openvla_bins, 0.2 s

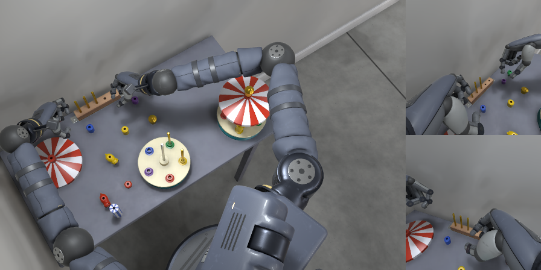R -268 -111 1365, -48 58 65, -57 -77 27, 8, tips 15 31 125, 15 63 126, 7 44 74, -10 40 66, -21 39 60. L -395 -39 1310, 41 26 87, 14 93 -34, 25, tips 16 -19 107, 17 -75 107, 6 -43 74, -10 -40 66, -21 -39 59. Base. Camera 2216, 4 -35 -94

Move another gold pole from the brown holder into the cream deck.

100 116 142 127 138 154 22 128 128 128 128 128 128 128 128 128 128 128 128 128 128 128 128 128 128 128 128 128 66 128 128 128 128 128 128 128 128 128 128 128 128 128 128 128 128 128 128
